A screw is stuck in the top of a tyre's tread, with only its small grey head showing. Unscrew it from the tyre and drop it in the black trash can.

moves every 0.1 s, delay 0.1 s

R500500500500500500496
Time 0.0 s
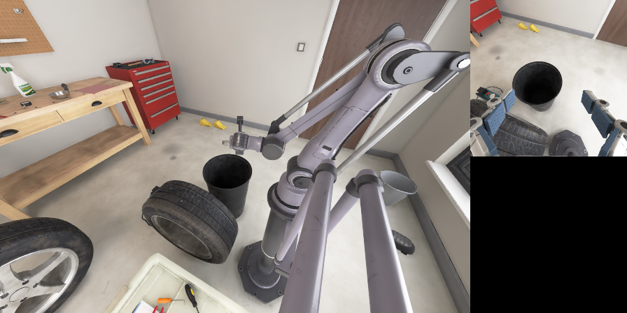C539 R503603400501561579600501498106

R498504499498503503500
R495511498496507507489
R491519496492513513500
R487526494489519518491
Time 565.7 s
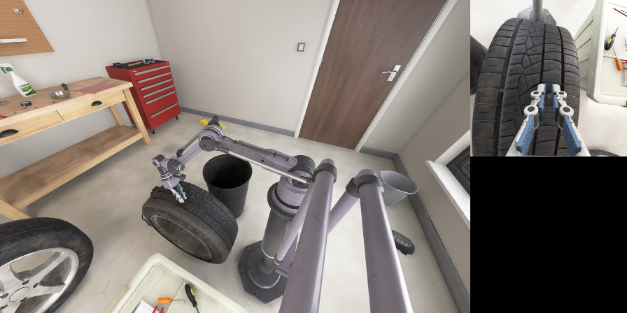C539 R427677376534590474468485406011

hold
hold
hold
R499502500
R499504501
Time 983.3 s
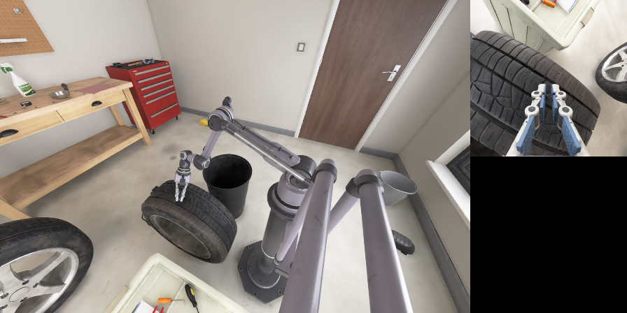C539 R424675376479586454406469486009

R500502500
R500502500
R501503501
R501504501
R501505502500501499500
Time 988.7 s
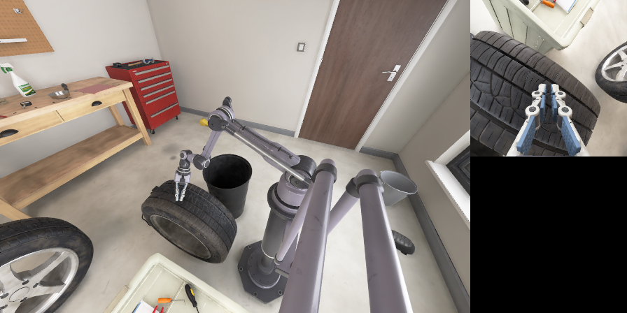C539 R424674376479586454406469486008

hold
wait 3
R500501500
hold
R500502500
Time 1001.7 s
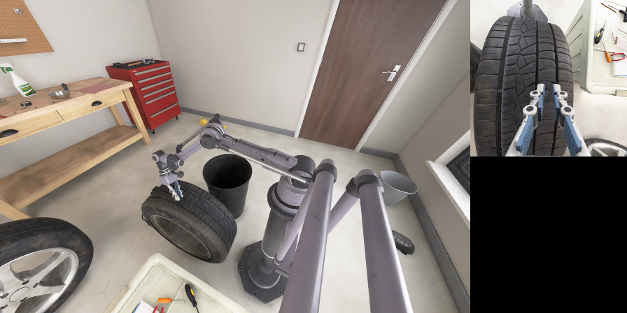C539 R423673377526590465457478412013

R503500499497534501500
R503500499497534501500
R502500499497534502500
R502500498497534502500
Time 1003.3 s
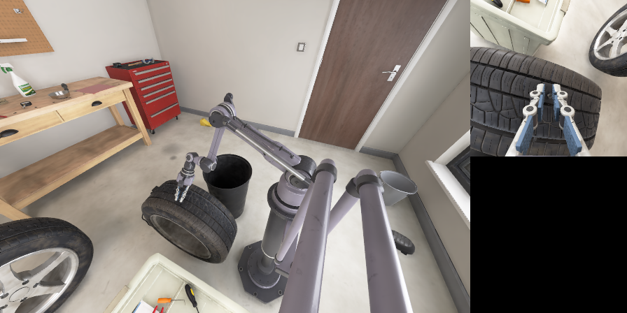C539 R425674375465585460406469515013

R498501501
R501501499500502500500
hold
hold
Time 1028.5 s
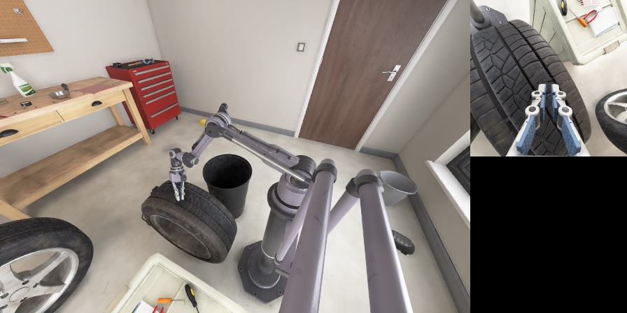C539 R424674377502588453421473445008

R498500501
R498499502
R500500501
R501501499
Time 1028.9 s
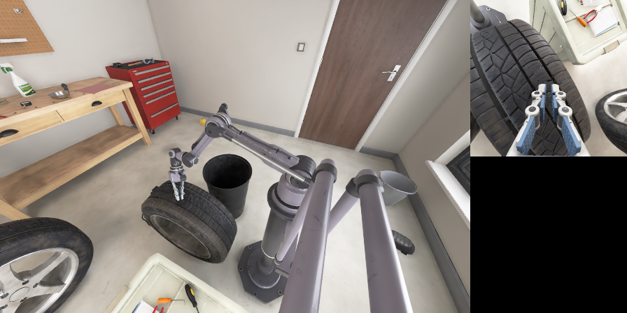C539 R424674377502588453421473445008

hold
R500500499
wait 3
R500501500
hold
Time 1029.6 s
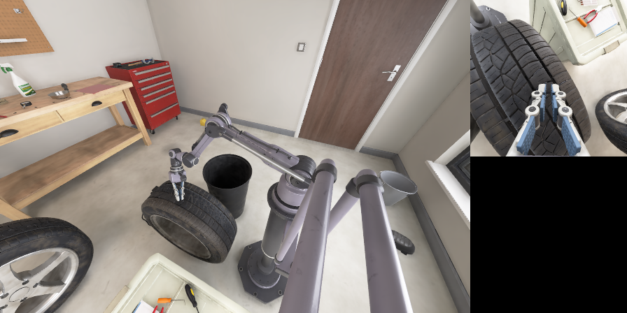C539 R424674377502588453421473445008

R500502500
R500502501
R500503502
R500504502
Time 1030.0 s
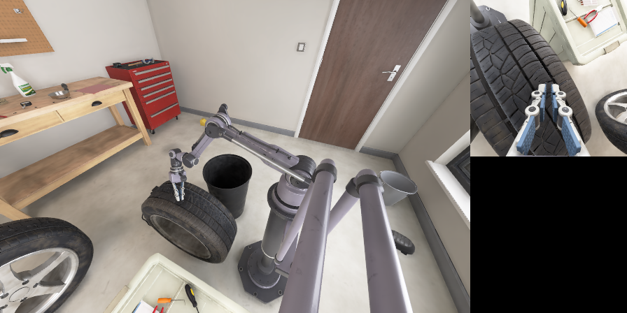C539 R424675377502588453421473445008

R500505502
hold
hold
R500501501
R500497500
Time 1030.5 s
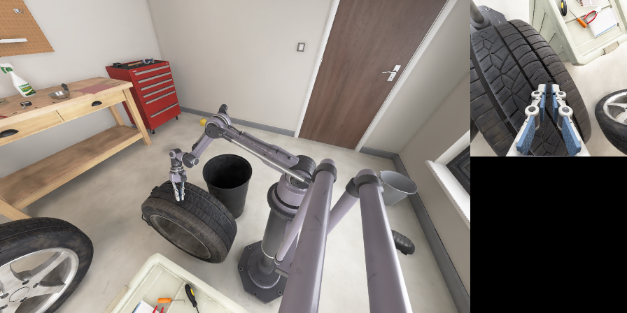C539 R424675377502588452421472445009

R500497501
R499498501
R500500500
R501501499
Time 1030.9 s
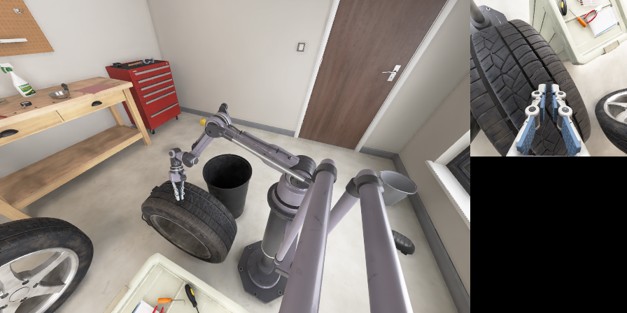C539 R424674377502588453421473445008

hold
R500500499
hold
hold
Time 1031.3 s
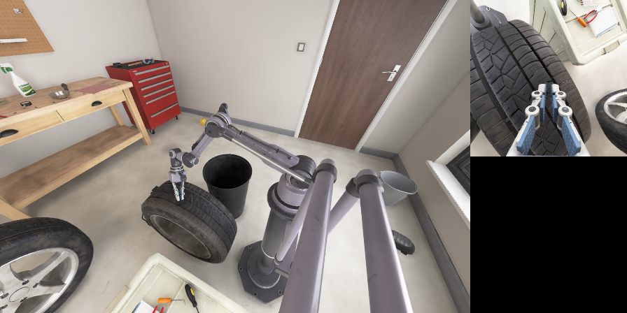C539 R424674377502588453421473445008

hold
R500501500
R500502500
R500502501
R500502501
R500503502
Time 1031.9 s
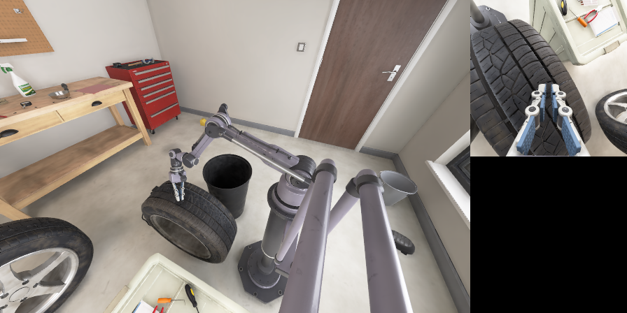C539 R424674377502588453421473445008

R500504502
R500505502
hold
hold
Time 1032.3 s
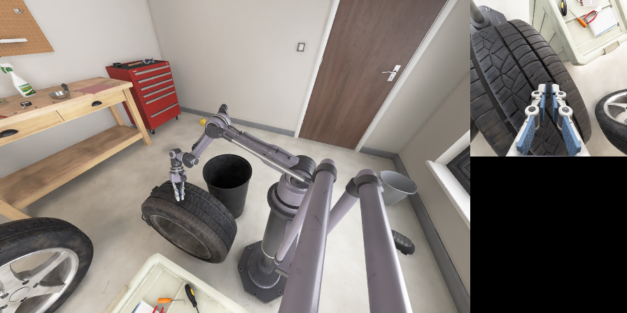C539 R424675377502588453421472445009

R500503501501500500504
R500501500
R500499499
R500497499
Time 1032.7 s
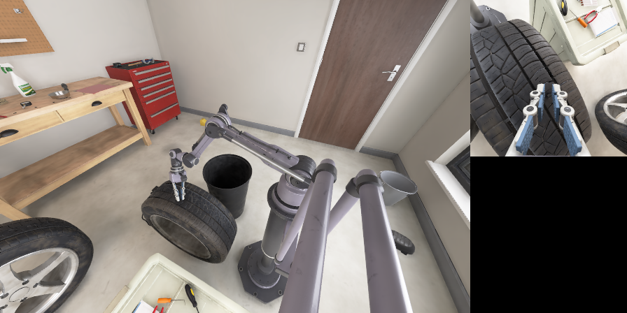C539 R424675377502588453421472445012

R500495500
R500496500
R500499500
R500502500
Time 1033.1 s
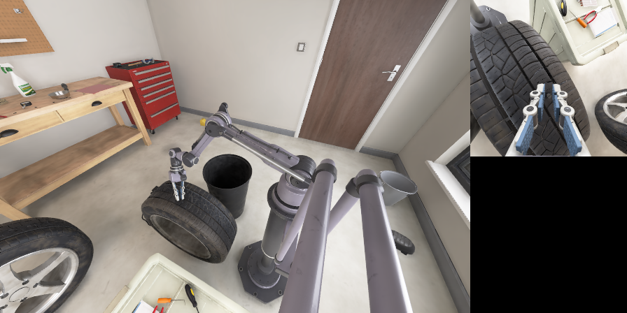C539 R424673377502588453421473445013

hold
hold
hold
R499500502500500500496
R498500503
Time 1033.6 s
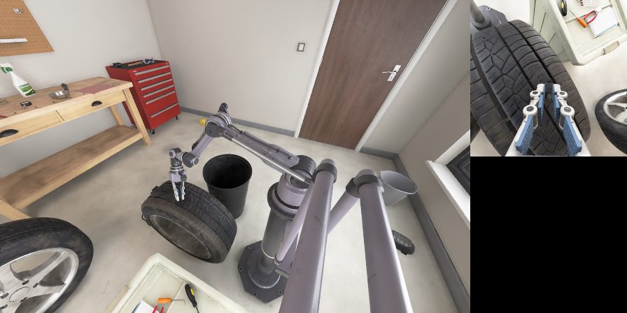C539 R424674377502588453421473445013

R499500501
R501501498
hold
hold
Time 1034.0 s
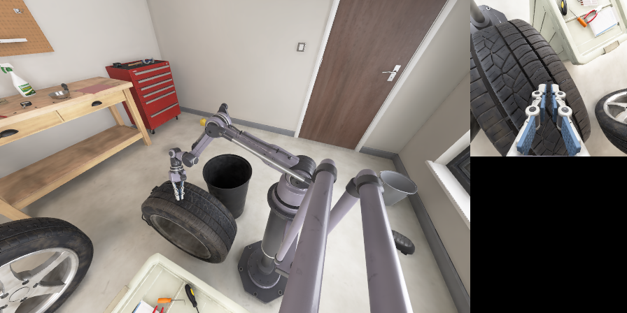C539 R424674377502588453421473445007

hold
R499499501
hold
R500500500
R501501498
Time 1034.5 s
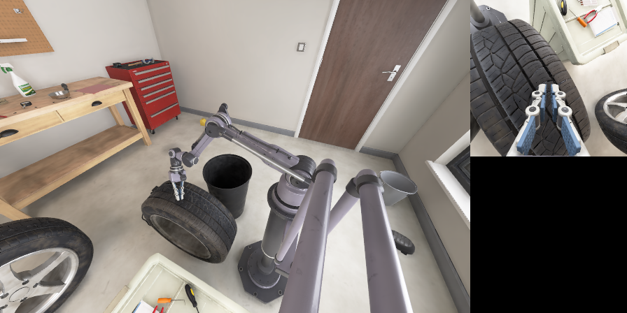C539 R424674377502588453421473445007

hold
hold
hold
R500501500
hold
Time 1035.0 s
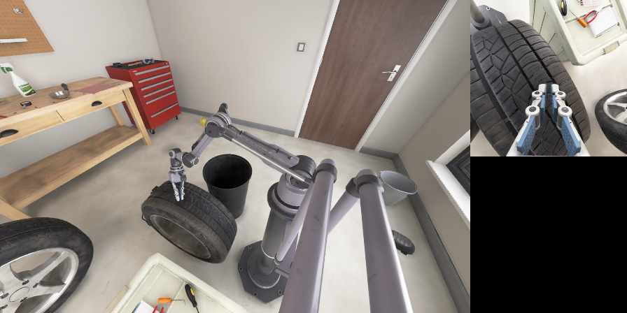C539 R424674377502588453421473445007

R500502500
R499502500
R500502501
R500503502
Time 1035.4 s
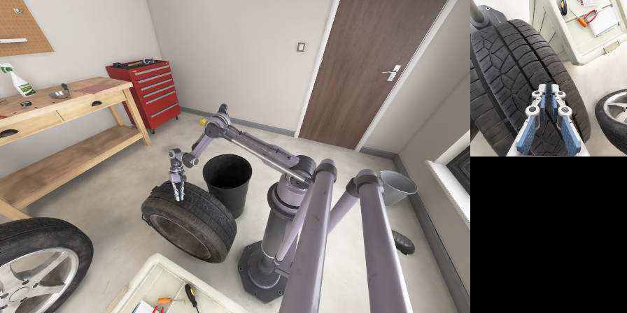C539 R424674377502588453421472445007

R500504502
R500505502
hold
hold
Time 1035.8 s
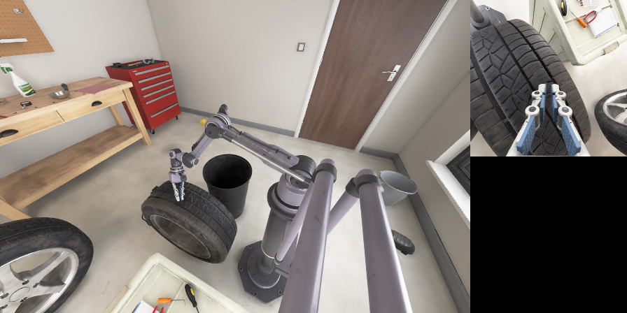C539 R424675377502588452422472445008

R500500501
R500497500
R500497501
R499498502
R500500501
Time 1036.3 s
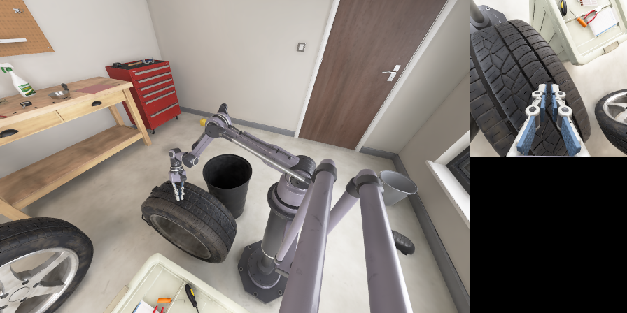C539 R424674377502588453421472445007

R501501498
R501501498
hold
hold
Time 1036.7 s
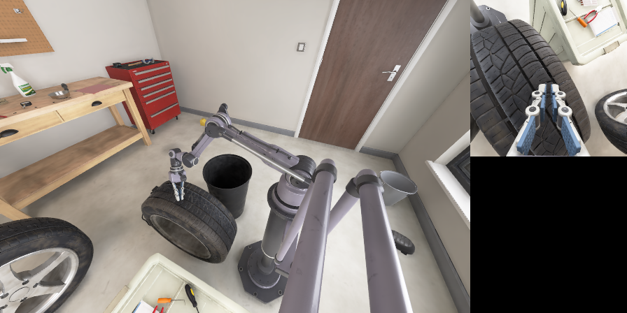C539 R424674377502588453421473445007

hold
R500501500
hold
R500502500
R500502501
R500503502
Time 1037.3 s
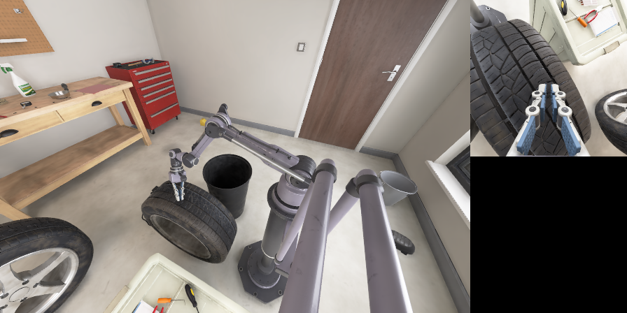C539 R424674377502588453421472445007

R500504502
R500505502
hold
hold
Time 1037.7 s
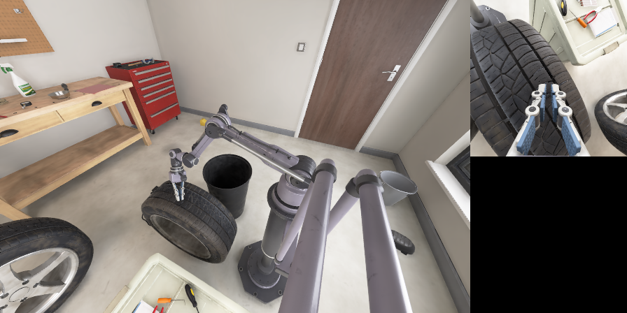C539 R424675377502588452422472445008

R500501501
R500498500
R500497501
R499498501
R500500500
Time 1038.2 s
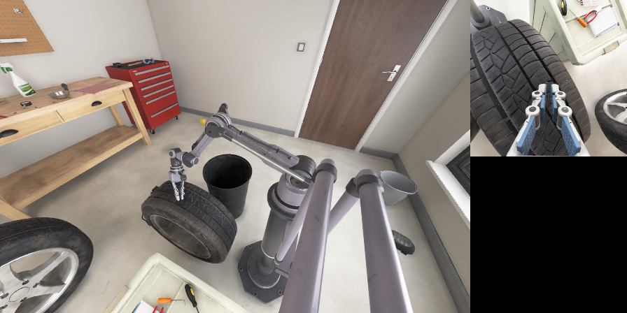C539 R424674377502588453421472445007

R501501498
hold
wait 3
R500501500
R500502500
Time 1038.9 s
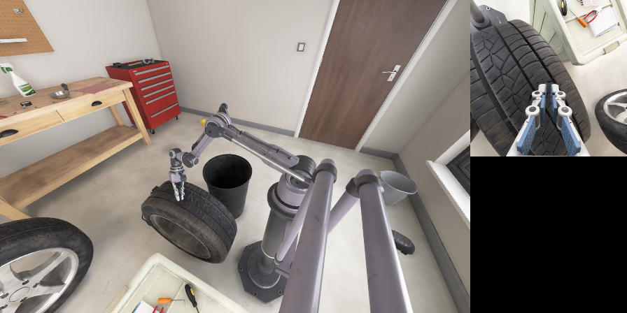C539 R424674377502588453421473445007

R499502500
R499502501
R500503502
R500504502
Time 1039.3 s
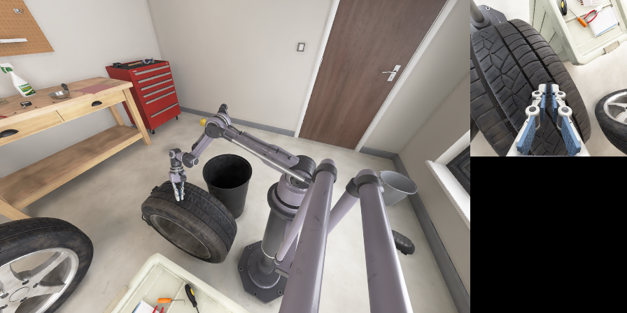C539 R424674377502588453421472445007

R500505502
hold
hold
R500503501501500499505
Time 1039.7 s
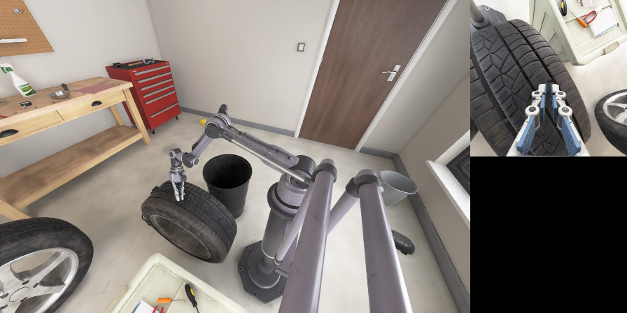C539 R424675377502588452422472445008

R500501500
R500499499
R500497499
R500496500
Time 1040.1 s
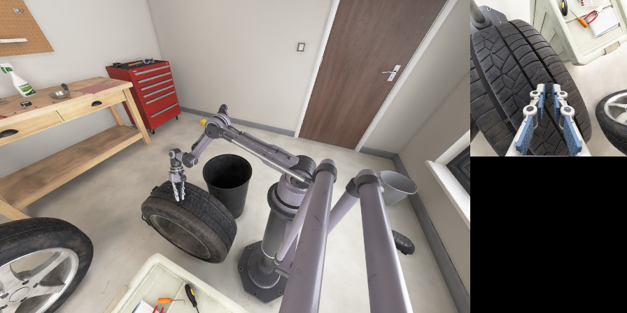C539 R424674377503588453421473444013

R500496500
R500499500
R500501500
hold
